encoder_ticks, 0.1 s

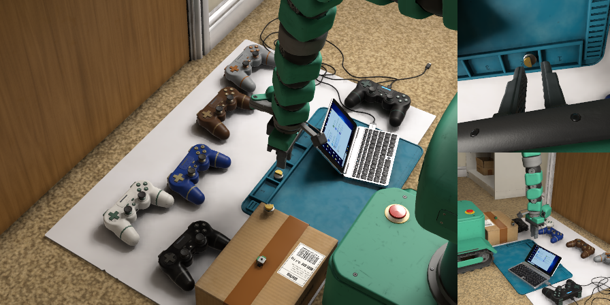R joints 11 35 6 16 -161 -3 133, 510 -179 100, 5 -2 -100, -10 99 -3, 19. Torso joints 14. Camera -20 846 1354, 38 -57 -73, -83 -55 -1
2176,2447,2115,2230,220,2015,3559,19,14

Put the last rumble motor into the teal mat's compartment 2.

2043,2426,2203,2246,237,2002,3443,31,14
